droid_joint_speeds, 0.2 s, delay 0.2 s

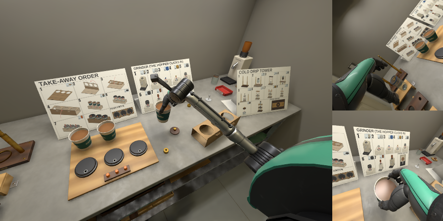R joints 28 39 -19 112 19 -84 78, 559 -260 182, 28 30 -91, 73 -69 -1, 70, tips 15 8 124, 21 93 125, 4 92 125, -12 86 122, -28 88 109. L joints -22 39 44 130 69 -57 -25, 423 403 245, 47 3 -88, -83 35 -43, 96, tips 15 10 124, 21 -104 125, 4 -104 125, -12 -105 122, -28 -102 104. Torso joints 289. Base. Head -26 36. Camera 114 -39 575, 68 -36 -64, -44 -90 4

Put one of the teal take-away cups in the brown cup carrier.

[-0.83, 0.33, 0.83, 0.36, 0.16, 0.01, 0.20, 0.44, 0.002, 0.023, -0.008, 0.000, -0.008, -0.002, 0.000, -0.006, 0.000, 0.000, 0.000, 0.000, 0.000, 0.000, 0.000, 0.00, 0.00, 0.00, 0.00, 0.00, 0.00, 0.00, 0.00, 0.000, 0.000, 0.000, 0.000, 0.000, 0.000, 0.000, 0.000, 0.000, 0.000, 0.000, 0.000, 0.000, 0.000, 0.000, 0.000, 0.000, 0.000, 0.00, 0.00, 0.00]
